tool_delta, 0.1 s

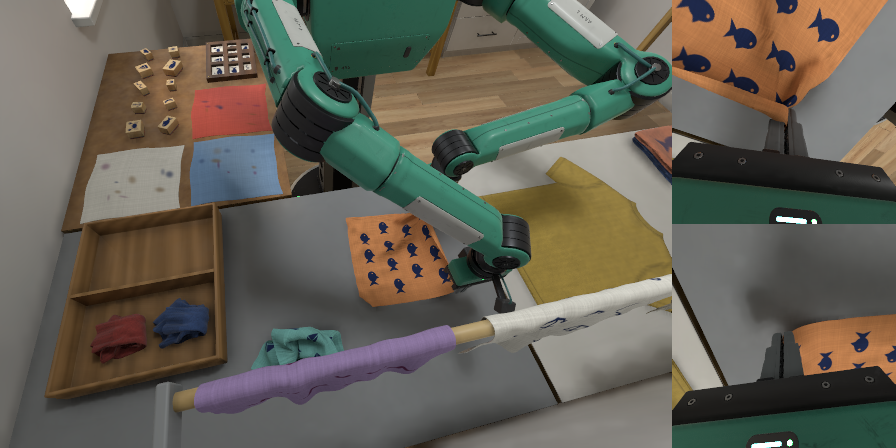R 296 662 248, -1 100 -1, -97 -1 -24, 2. L 249 661 451, 0 100 1, -47 -1 88, 2. Base. Camera 719, 2 85 52, 100 -3 0

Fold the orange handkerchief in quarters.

R500501497500500501498 L500501498500500500498
